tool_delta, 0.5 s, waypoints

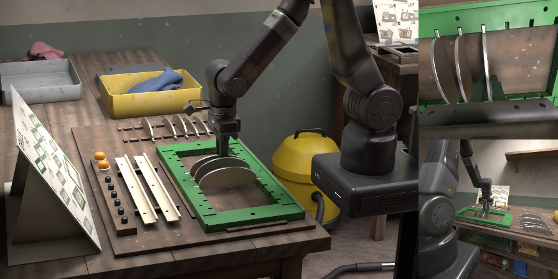R 36 706 1670, 0 100 0, -29 0 96, 13. Base. Camera 1625, 0 36 93, 100 0 0

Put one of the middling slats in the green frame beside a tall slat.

R500500488500500501499 B500500500
